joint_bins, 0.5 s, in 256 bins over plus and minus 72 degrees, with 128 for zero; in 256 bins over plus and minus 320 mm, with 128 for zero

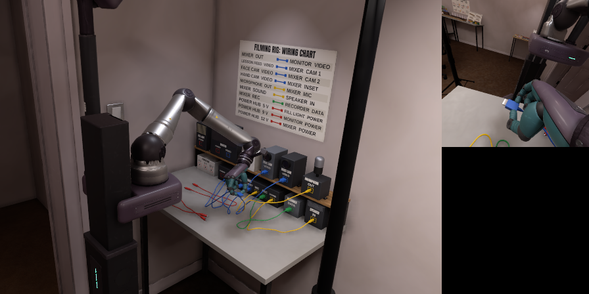R joints -31 72 -56 89 24 88 162, 406 -122 162, -18 -39 -91, -98 14 14, 6, tips 19 32 107, 18 62 109, 6 45 63, -10 42 56, -20 38 54. Torso joints 785. Base. Camera -591 -1021 858, 66 67 -34, 72 -69 5

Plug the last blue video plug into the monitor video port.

92 130 137 116 106 135 120 0 128 128 128 128 128 128 128 128 128 128 128 128 128 128 128 128 128 128 128
